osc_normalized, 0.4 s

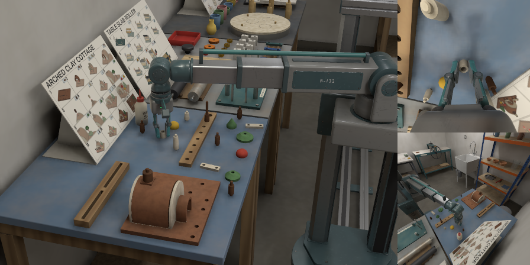R 227 -683 20, 0 0 -100, 50 -87 0, 20. Base. Camera 1691 -149 942, -83 -23 -51, -27 96 0

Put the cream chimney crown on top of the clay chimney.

[0.064, 0.014, 0.216, 0.000, 0.000, 0.000, 1.00, 0.000, 0.000, 0.000]
